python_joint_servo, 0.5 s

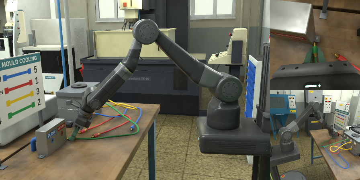R joints -14 61 73 -10 17 15, 749 98 15, 48 7 -88, 14 -99 0, 17. Torso joints 519. Base. Camera 278 1255 527, 14 -96 -23, -99 -14 -3
arm.servo_j([-0.249, 1.067, 1.276, -0.171, 0.300, 0.262])
arm.gripper.move(0.017)
torso.move(0.519)
base.move(0.000, 0.000, 0.000)

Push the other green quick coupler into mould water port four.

arm.servo_j([-0.253, 1.020, 1.338, -0.203, 0.286, 0.294])
arm.gripper.move(0.000)
